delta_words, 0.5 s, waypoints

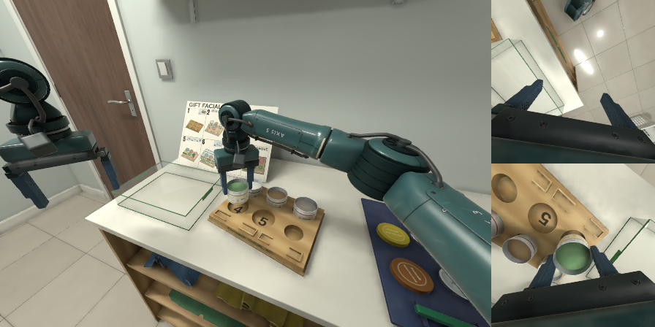R -24 306 400, 0 100 0, -94 0 -34, 64. L -346 228 283, 0 100 0, -87 0 -49, 110. Base. Camera 402, 0 49 87, 100 0 0

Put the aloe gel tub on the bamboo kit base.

R down 26 away 1 cw 1 close 7 L right 1 tipaway 0 B500500500
